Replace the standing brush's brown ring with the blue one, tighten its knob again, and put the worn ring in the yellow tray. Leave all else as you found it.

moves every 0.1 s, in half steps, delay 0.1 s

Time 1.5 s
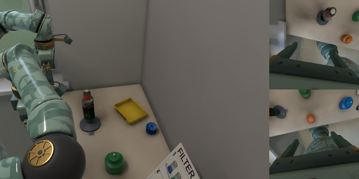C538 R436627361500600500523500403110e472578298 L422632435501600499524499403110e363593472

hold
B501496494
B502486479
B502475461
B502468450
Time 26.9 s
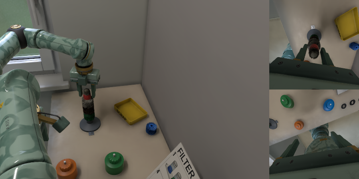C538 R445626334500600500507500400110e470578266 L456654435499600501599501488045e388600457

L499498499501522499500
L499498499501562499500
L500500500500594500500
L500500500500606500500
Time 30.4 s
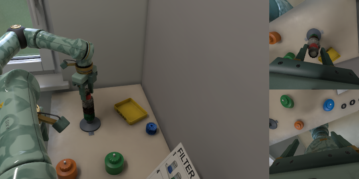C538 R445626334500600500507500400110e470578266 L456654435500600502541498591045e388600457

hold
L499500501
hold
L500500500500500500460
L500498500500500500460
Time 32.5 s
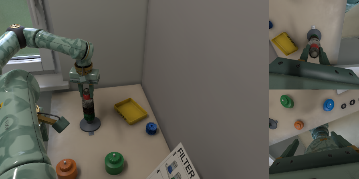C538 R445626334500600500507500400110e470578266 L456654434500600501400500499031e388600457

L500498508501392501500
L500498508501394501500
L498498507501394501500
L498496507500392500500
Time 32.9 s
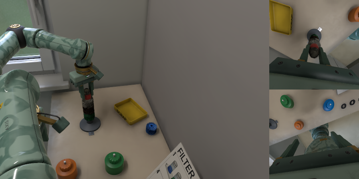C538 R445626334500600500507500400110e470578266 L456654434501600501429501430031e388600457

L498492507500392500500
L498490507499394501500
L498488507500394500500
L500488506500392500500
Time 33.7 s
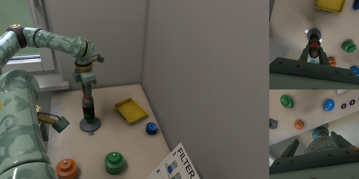C538 R445626334500600500507500400110e470578266 L456653434500600501556501417030e388600457

hold
L498484504
L499468499
L503458468
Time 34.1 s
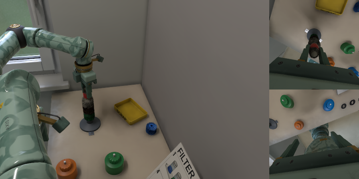C538 R445626334500600500507500400110e470578266 L456651435500600501559501420030e388599457

L509462434
L515482410
L516508403
L515534407
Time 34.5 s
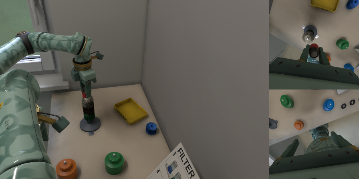C538 R445626334500600500507500400110e470578266 L458645423500600502560501420030e397608456

L511552415
L508574432
L506590451e518568475
L502600473e497572476
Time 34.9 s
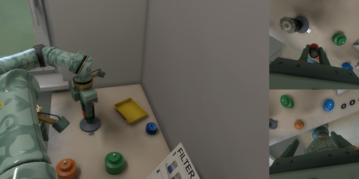C538 R445626334500600500507500400110e470578266 L461656406500600502560502420030e409619451

L500602489500498500500e482570478
L499604496
L500604500
L499594501499500499500
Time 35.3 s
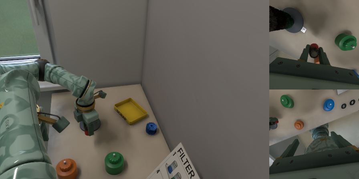C538 R445626334500600500507500400110e470578266 L461677402499600502560502420030e407634446

L499578501
L499556501
L500536503501500499500e488524487
L500516503
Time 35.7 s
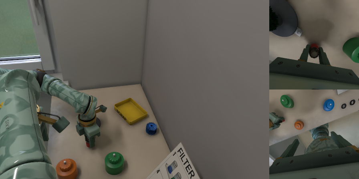C538 R445626334500600500507500400110e470578266 L461694403500600501560501420030e402643442

hold
hold
hold
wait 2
L501496499
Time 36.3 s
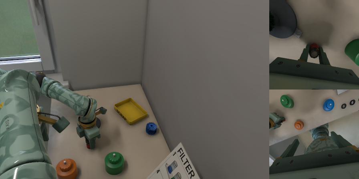C538 R445626334500600500507500400110e470578266 L461696403500600502560502420030e401645441

hold
hold
hold
L500500500500500500537
hold
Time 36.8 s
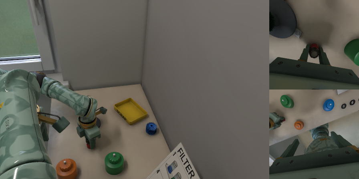C538 R445626334500600500507500400110e470578266 L462696403500600502560502420030e402645441

hold
hold
L499482499
L499456499
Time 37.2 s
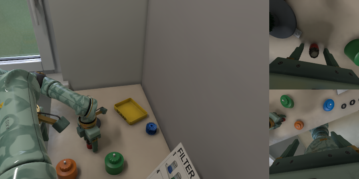C538 R445626334500600500507500400110e470578266 L462696403500600502560502420067e402645441

L499426501497500500500
L499404501
L499392501497502500500e523440525
L499390501499504501500e526438522
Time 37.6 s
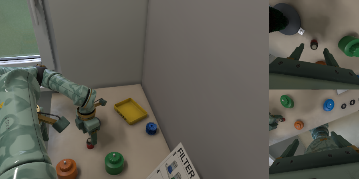C538 R445626334500600500507500400110e470578266 L462682403500600501560500420067e405636446

L498392513499506501500e518436522
L495394530500508500500e506430521
L490404551500508500500e482432525
L486426573499510501500
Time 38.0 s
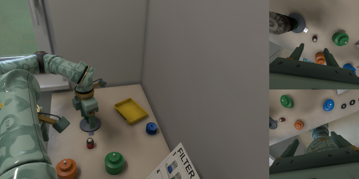C538 R445626334500600500507500400110e470578266 L461662405501600500557499418067e408623451

L484450591499510501500
L481476603499508501500
L482502596500506500500
L486530573501506499500
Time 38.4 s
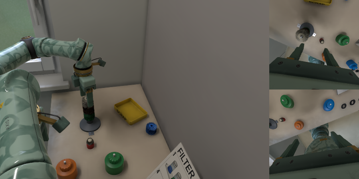C538 R445626334500600500507500400110e470578266 L458648423500600499551499414067e395609456

L491548546503506500500
L496554520
L498552504
L499542499
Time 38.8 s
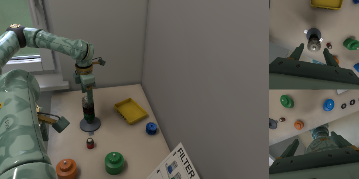C538 R445626334500600500507500400110e470578266 L456657434500600500548500412067e388600457

L499528499
hold
hold
hold
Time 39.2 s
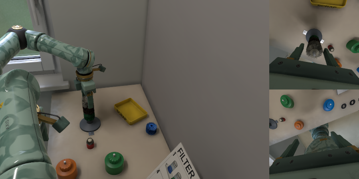C538 R445626334500600500507500400110e470578266 L456663434500600500548500412067e388601457

L499500499499500499460
L499500499499500499460
L499500499500500500460
L500498500500500500490
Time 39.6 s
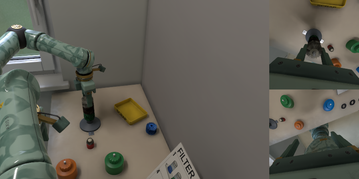C538 R445626334500600500507500400110e470578266 L456663434500600499548499412044e388600457

L500486500500500500490
L500464500500500500490
L500438500
L499416501
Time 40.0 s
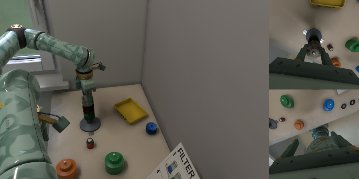C538 R445626334500600500507500400110e470578266 L456660434500600500548499412044e388600457

L499418520
L501438551500504500500
L504470581500508500500
L504496598500508500500
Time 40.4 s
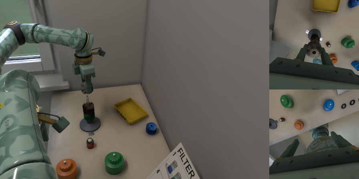C538 R445626334500600500507500400110e470578266 L456644438501600499547499412044e386596457

L505524596503508500500
L505546591503508500500
L504570575503510500500
L502586555501510499500
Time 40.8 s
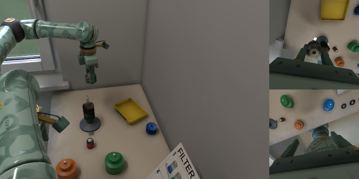C538 R445626334500600500507500400110e470578266 L457648458500600499541499409044e385594457

L500598538501508499500
L501602521501508499500
L500606508
L500606500
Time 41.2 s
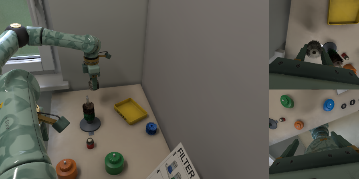C538 R445626334500600500507500400110e470578266 L457667467500600499536499407044e387600457

L500600497
L499590496
L499570496
L499546499
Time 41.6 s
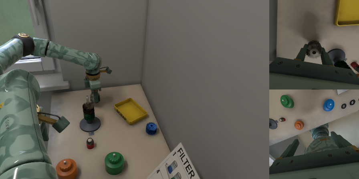C538 R445626334500600500507500400110e470578266 L457687468500600499535499406044e390610456

L499524499
hold
hold
hold
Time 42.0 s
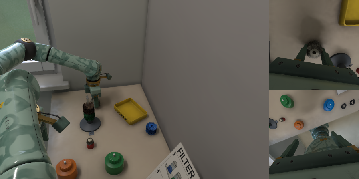C538 R445626334500600500507500400110e470578266 L457694468500600500535500406044e391613456

hold
L500502500500500500524
hold
hold
hold
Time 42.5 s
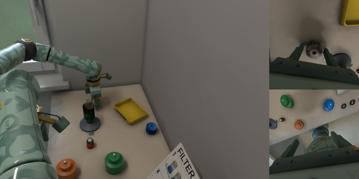C538 R445626334500600500507500400110e470578266 L457694468500600500535500406068e391614456

L500482500
L500454500
L500424500
L500402500
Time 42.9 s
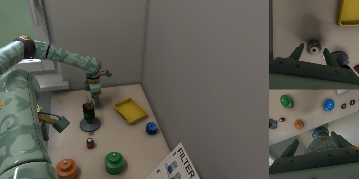C538 R445626334500600500507500400110e470578266 L457688468500600500535500406068e391611456

L499390499501500499500
L499386496502496496500
L499392484502494493500
L500396467505492490500e469446496
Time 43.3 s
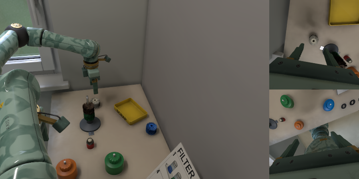C538 R445626334500600500507500400110e470578266 L457666467503600501536500407068e387599457

L498412442506490489500e469450493
L497432421505490487500
L495454404503490489500
L495476395502492490500
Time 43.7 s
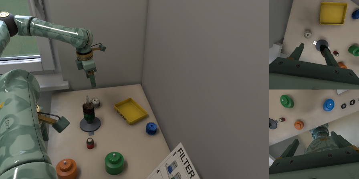C538 R445626334500600500507500400110e470578266 L457649454511599506542501409068e380587456

L495502404502492493500
L497528423503492492500
L499552452502494493500
L499570476499498496500
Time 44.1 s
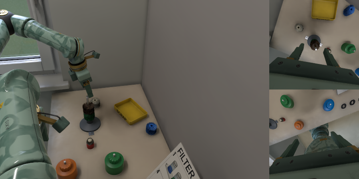C538 R445626334500600500507500400110e470578266 L456651436517598510548501412068e380585455

L500576492
L500576497
L499566499
L499550499
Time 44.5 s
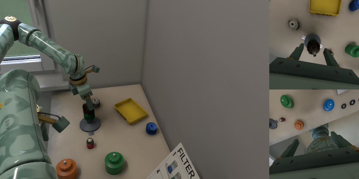C538 R445626334500600500507500400110e470578266 L457667434517598509548500412068e383592456

L499530499
L499514499
hold
hold
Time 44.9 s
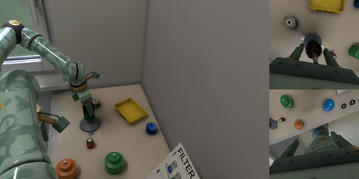C538 R445626334500600500507500400110e470578266 L456673434518598510548500412068e385595457

hold
L500498500500500500460
L500498500500500500460
L500498500500500500460
L499498499500500500490
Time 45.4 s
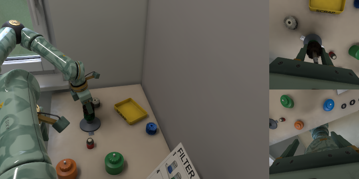C538 R445626334500600500507500400110e470578266 L456673434518598510548500412044e385595457

L499486499500498500490
L500464500500494500490
L500438500500490500500
L499418501500486500500
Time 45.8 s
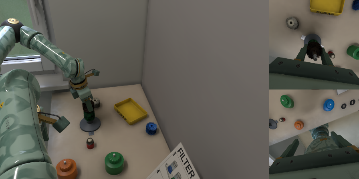C538 R445626334500600500507500400110e470578266 L456668434517598510550500414044e384594457

L499408501500486500500e487474495
L500402503500484500500
L512414508499488501500
L536438518
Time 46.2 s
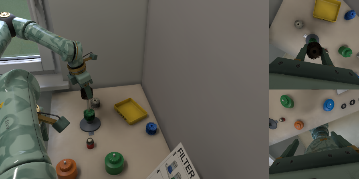C538 R445626334500600500507500400110e470578266 L456649435517598512560500420044e381588456

L550466524
L547488524
L531498515
L514500506
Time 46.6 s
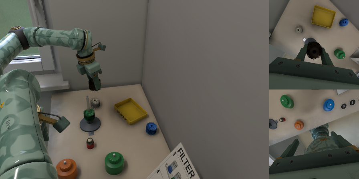C538 R445627334500600500507500400110e470578266 L465642439516598511560499420044e389601457

hold
hold
hold
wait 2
L499500499
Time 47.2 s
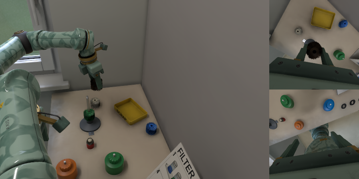C538 R445626334500600500507500400110e470578266 L466642439516598511560499420044e392606457

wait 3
L501500499
L503504500501498499500
L511514503
L520526506500496500500e520526495
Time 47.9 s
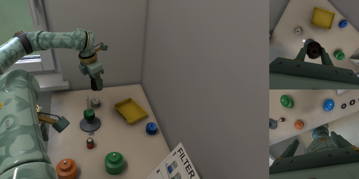C538 R445626334500600500507500400110e470578266 L467643439516598512561500421044e392606456

L529538508500496500500e523526495
L538550508500496500500e527524494
L545558510501496499500e533526491
L553568510501496499500e541524489
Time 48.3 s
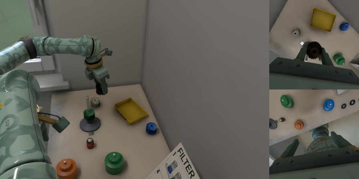C538 R445626334500600500507500400110e470578266 L472651441515598512563500422044e397612455

L559574511e546518487
L565576514e547514486
L565572516e553510483
L561566522501502499500e554504482
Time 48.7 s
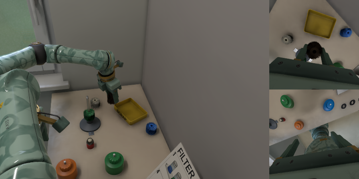C538 R445626334500600500507500400110e470578266 L484666444515598512565500424044e406616453

L561558528501504499500e553496481
L557544535501504499500e550490481
L548528537501506499500e546488482
L540516537e539490483
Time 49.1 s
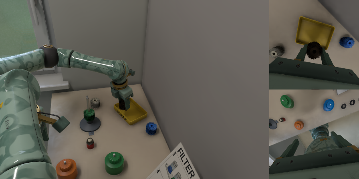C538 R445626334500600500507500400110e470578266 L496678449514598512563500423044e418616448

L530506529500504497500e527488488
L520500522e519490491
L511498515501502499500e509494495
hold
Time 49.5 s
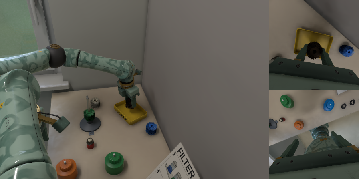C538 R445626334500600500507500400110e470578266 L504682457516598512561500421044e425614445

hold
hold
L499528499
L499556499
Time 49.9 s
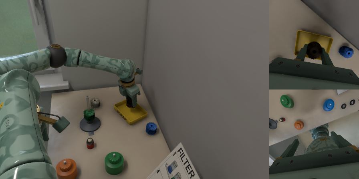C538 R445626334500600500507500400110e470578266 L504682458516598512560500420044e425614445

L499564499
L500546500
L499524499
hold
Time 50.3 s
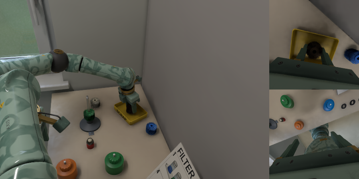C538 R445626334500600500507500400110e470578266 L504693457516598512560500420044e427619443

hold
hold
L500500500500500500520
hold
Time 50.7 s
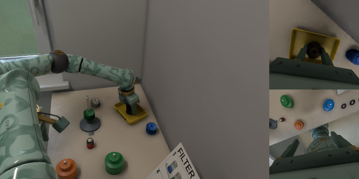C538 R445626334500600500507500400110e470578266 L504693457516598512560500420045e427619443

hold
hold
L499482499
L500452500
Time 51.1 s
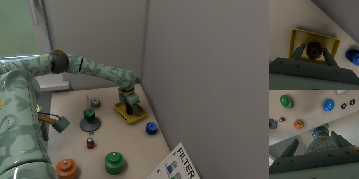C538 R445626334500600500507500400110e470578266 L504694457516598512561500420064e427619443

L500420500501502499500
L501398499501508499500
L515400481502514496500
L536420453502524493500
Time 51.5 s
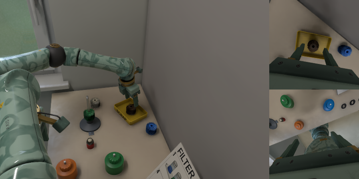C538 R445626334500600500507500400110e470578266 L505677457518598512558500418064e425614446

L556450428503528492500
L567476416503528492500e546498470
L570494408505526490500e554502464
L570500408505524490500e554506458
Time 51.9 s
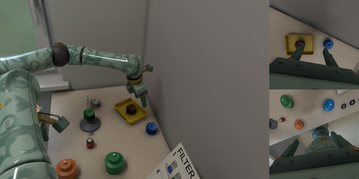C538 R445626334500600500507500400110e470578266 L517668442525596510541499409064e430611443

L559520420505522490500
L542554445503520492500
L521574470503514494500
L508568488
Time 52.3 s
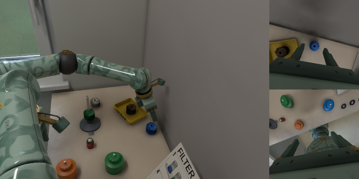C538 R445626334500600500507500400110e470578266 L528675428532594509526500403064e440614434

L500546497500502497500
L497520500
hold
hold
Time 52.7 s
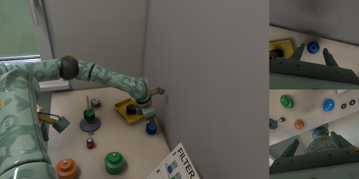C538 R445626334500600500507500400110e470578266 L529683427533594508524500403064e440619432

hold
hold
L501524501
L504548502
L503556500
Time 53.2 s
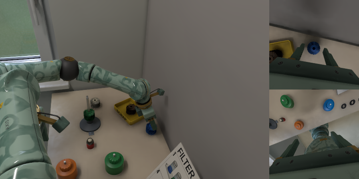C538 R445626334500600500507500400110e470578266 L529687427533594508524500403064e441620432

L501546499
L499524499
L497508500
hold
